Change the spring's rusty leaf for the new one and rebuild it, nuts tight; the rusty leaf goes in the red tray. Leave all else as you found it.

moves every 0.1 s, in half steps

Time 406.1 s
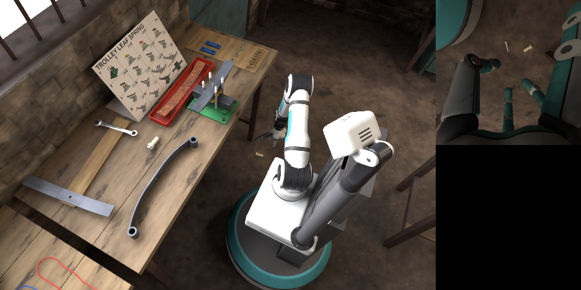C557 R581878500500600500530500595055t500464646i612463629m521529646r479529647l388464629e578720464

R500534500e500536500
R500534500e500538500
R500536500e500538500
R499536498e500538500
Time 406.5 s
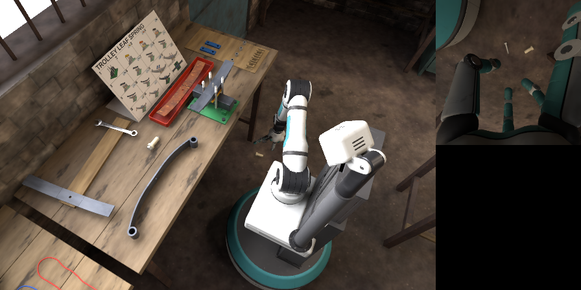C557 R581886500500600500530500595055t500464646i612463629m521529646r479529647l388464629e578728464

R499536498e500538500
R500532500e499536498
R500536500e500538500
R499536498e500538500
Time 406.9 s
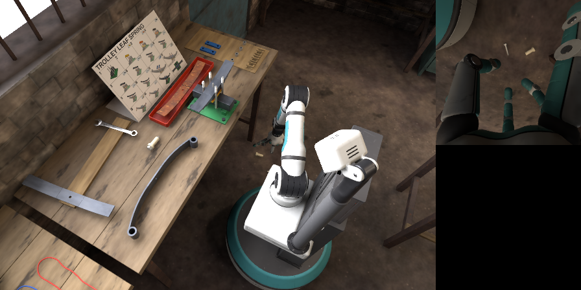C557 R581894500500600500530500595055t500464646i612463629m521529646r479529647l388464629e578736464

R499538498e500540500
R500538500e500540500
R502538499e500540500
R502536499e500538500
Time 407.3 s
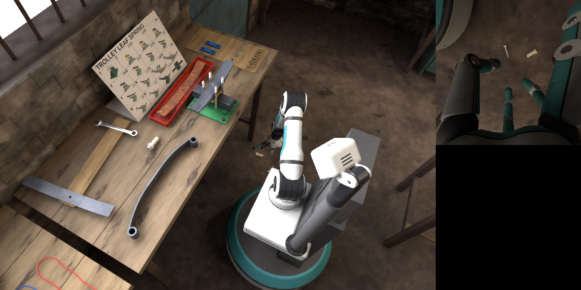C557 R581903500500600500530500595055t500464646i612463629m521529646r479529647l388464629e578745464

R499536498e500536500
R499534498e500536500
R500534500e499536498
R500540500e500542500
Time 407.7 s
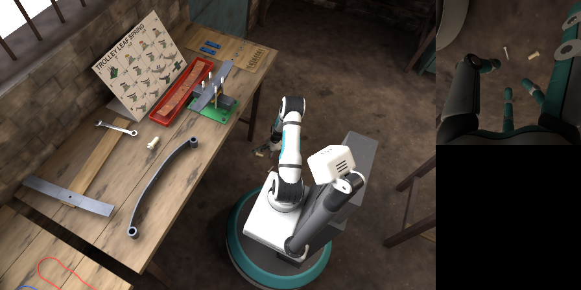C557 R581911500500600500530500595055t500464646i612463629m521529646r479529647l388464629e578753464

R499542498e500542500
R500540500e500540500
R500536500e500538500
R500534500e500536500
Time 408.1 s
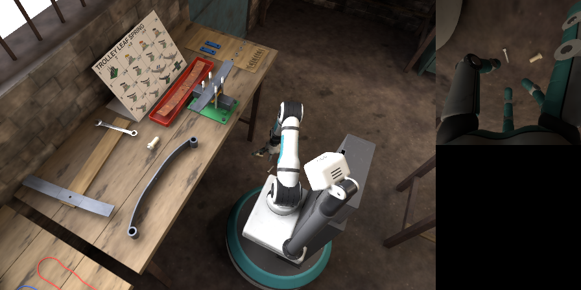C557 R581920500500600500530500595055t500464646i612463629m521529646r479529647l388464629e578763464

R500534500e500536500
R499536498e500536500
R499536498e500536500
R500532500e499534498
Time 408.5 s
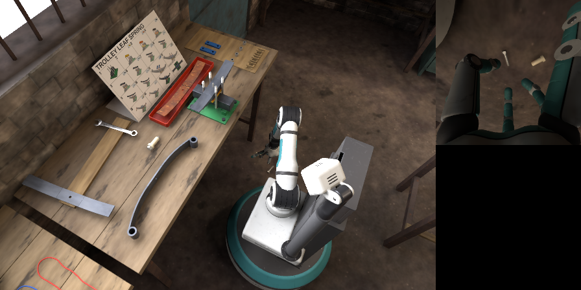C557 R581928500500600500530500595055t500464646i612463629m521529646r479529647l388464629e578771464

R500534500e499538498
R500536500e499538498
R500532500e501536497
R500524500e501528496
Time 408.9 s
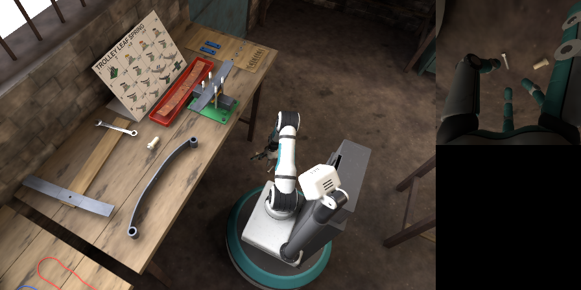C557 R581936500500600500530500595055t500464646i612463629m521529646r479529647l388464629e578779463

R499518498e501520497
R500512500e500514500
R500506500
hold
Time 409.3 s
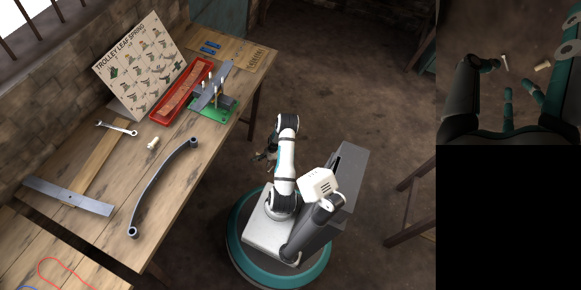C557 R581939500500600500530500595055t500464646i612463629m521529646r479529647l388464629e578782463

hold
hold
R496508514
R494518532
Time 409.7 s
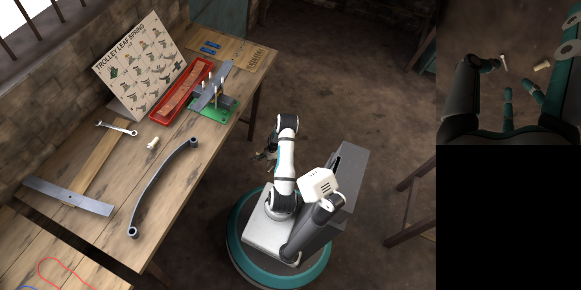C557 R581941502500600500530500595055t500464646i612463629m521529646r479529647l388464629e577783464

R490530550501500502500
R486536564503500503500
R482540572503500503500
R482542572
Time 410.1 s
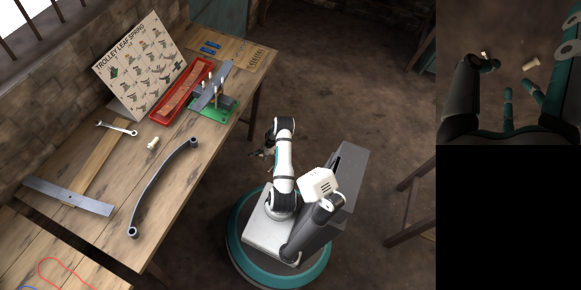C557 R577949517498600500530500595055t500464646i612463629m521529646r479529647l388464629e576794468

R484542571501498504500
R483542569
R486542558503500501500
R490544544503500501500
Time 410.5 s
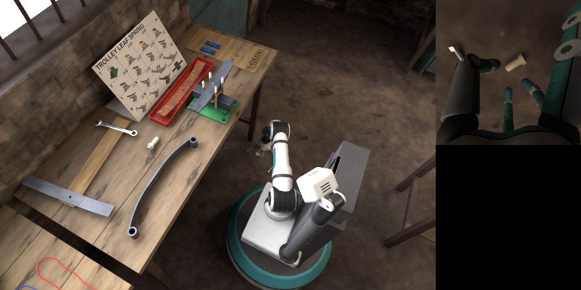C557 R574959530497600501530501595055t500464646i612463629m521529646r479529647l388464629e574811472

R494540525
R499532509
R501518502
hold
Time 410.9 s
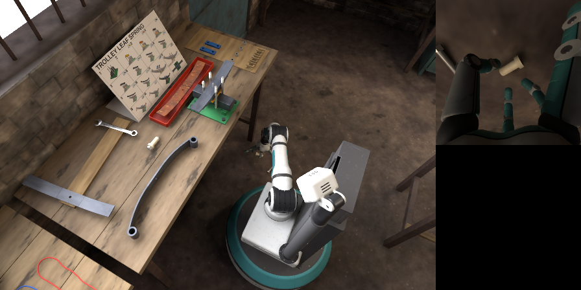C557 R574965533496600501530500596055t500464646i612463629m521529646r479529647l388464629e574820473

hold
hold
R499508503
R499518503
R498524501
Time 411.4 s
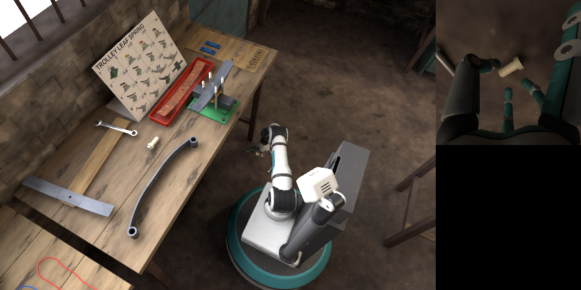C557 R574967533496600501530500596055t500464646i612463629m521529646r479529647l388464629e574822473

R498526501
R501522502502502499500
R500516500
R500512500
